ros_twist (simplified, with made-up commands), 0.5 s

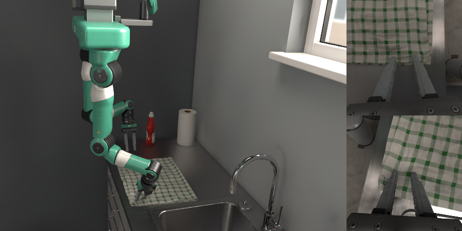R 161 -182 24, -5 53 -85, 100 9 0, 26. L 200 211 88, 2 -41 -91, -100 -5 0, 32. Base. Camera -215 -1568 927, 33 89 -33, 94 -33 6

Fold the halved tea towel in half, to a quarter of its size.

right_twist: {linear: {x: -0.001, y: -0.001, z: -0.008}, angular: {x: 0.00, y: 0.00, z: 0.00}}
right_gripper: {position: 0.026}
left_twist: {linear: {x: 0.002, y: 0.000, z: 0.000}, angular: {x: 0.00, y: 0.00, z: 0.00}}
left_gripper: {position: 0.032}
cmd_vel: {linear: {x: 0.000, y: 0.000}, angular: {z: 0.000}}
